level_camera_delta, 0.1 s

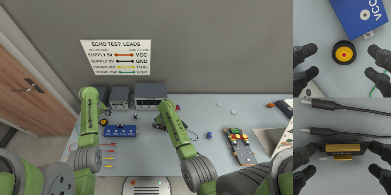R 110 767 339, 0 100 0, 95 0 -31, 67, tips 18 -40 146, 18 43 147, -18 47 147, -18 -47 147. L -297 703 375, 0 100 0, -50 0 -87, 67, tips 19 42 146, 18 -41 147, -18 -42 147, -18 42 147. Base. Head 0 52. Camera 1601, 0 79 62, 100 0 0

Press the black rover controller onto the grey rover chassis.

R501500500500500500485t500499501i500492500m500501500r500500500 L500500500500500500501t500500500i500500500m500500500r500500500 B500500500
